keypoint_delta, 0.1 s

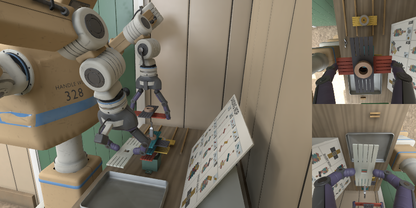R -74 273 471, 11 94 33, -95 0 31, 37, tips 0 -27 130, 0 27 130. L -25 261 725, 1 100 6, 97 1 -26, 125, tips 0 72 147, 0 -69 147. Base. Camera 465, 0 29 96, 100 0 0

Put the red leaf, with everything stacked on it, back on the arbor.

R500500501486500503514500494t500504498i500494498 L506503477488499503517502495t500485504i500522504 B500500500
